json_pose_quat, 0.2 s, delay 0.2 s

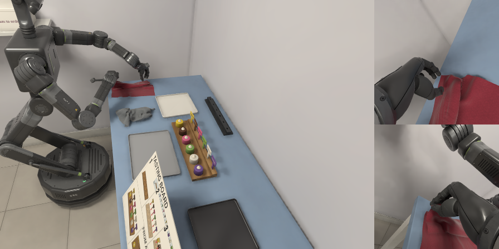R 365 136 869, 5 48 -88, 10 87 48, 0, tips 17 43 124, 24 49 125, 6 47 125, -10 43 56, -22 42 51. L 593 178 855, 3 3 -100, -62 -78 -4, 29, tips 15 -24 124, 24 -69 126, 6 -68 125, -10 -40 66, -22 -39 60. Base. Camera 427 -1374 1770, 24 72 -66, 96 -26 7
{"right": {"position": [0.365, 0.136, 0.869], "rotation": [0.012, 0.053, 0.967, 0.247], "gripper": 0.000, "thumb": [0.017, 0.043, 0.124], "index": [0.024, 0.049, 0.125], "middle": [0.006, 0.047, 0.125], "ring": [-0.010, 0.043, 0.056], "little": [-0.022, 0.042, 0.051]}, "left": {"position": [0.593, 0.178, 0.855], "rotation": [0.019, -0.944, 0.329, -0.008], "gripper": 0.029, "thumb": [0.015, -0.024, 0.124], "index": [0.024, -0.069, 0.126], "middle": [0.006, -0.068, 0.125], "ring": [-0.010, -0.040, 0.066], "little": [-0.022, -0.039, 0.060]}, "base": [0.000, 0.000, 0.000]}

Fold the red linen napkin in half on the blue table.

{"right": {"position": [0.365, 0.135, 0.869], "rotation": [0.012, 0.053, 0.967, 0.248], "thumb": [0.019, 0.076, 0.105], "index": [0.017, 0.031, 0.116], "middle": [0.004, 0.032, 0.115], "ring": [-0.010, 0.042, 0.056], "little": [-0.021, 0.041, 0.051]}, "left": {"position": [0.590, 0.178, 0.842], "rotation": [0.019, -0.947, 0.321, -0.007], "thumb": [0.015, -0.025, 0.125], "little": [-0.021, -0.039, 0.059]}}
